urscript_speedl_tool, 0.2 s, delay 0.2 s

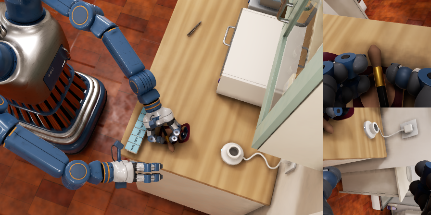R -29 1098 246, 90 39 17, 43 -83 -35, 90, tips 0 -57 116, 15 56 118, -15 56 118. L 35 1228 385, 39 57 -72, -91 35 -21, 19, tips 0 22 108, 16 -20 110, -15 -20 110. Camera 2059, 1 93 38, 100 -1 0

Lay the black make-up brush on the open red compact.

speedl(in_tool([0.000, 0.000, 0.000, 0.00, 0.00, 0.00]), a=5) # right
rq_move(55) # right
set_thumb([0.000, 0.000, 0.000]) # right
set_index([0.000, 0.000, 0.000]) # right
set_middle([0.000, 0.000, 0.000]) # right
speedl(in_tool([0.045, -0.015, -0.073, 0.00, 0.00, 0.00]), a=5) # left
rq_move(183) # left
set_thumb([0.000, 0.010, 0.001]) # left
set_index([0.000, -0.018, 0.001]) # left
set_middle([0.000, -0.022, -0.003]) # left
